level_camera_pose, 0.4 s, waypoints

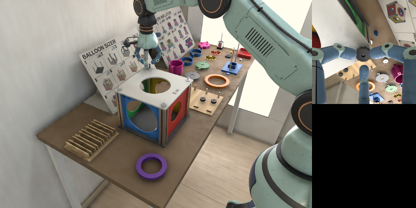R -37 480 923, 1 100 1, 10 -1 100, 29, tips 0 -23 132, 20 8 132, -20 12 132. Base. Camera 690, 0 60 80, 100 0 0
R491620481501600501510499600029t500500500i500500500m500500500 B500500500

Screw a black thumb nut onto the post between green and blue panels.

R502621489500600500460500592036t500497500i503505500m498502500
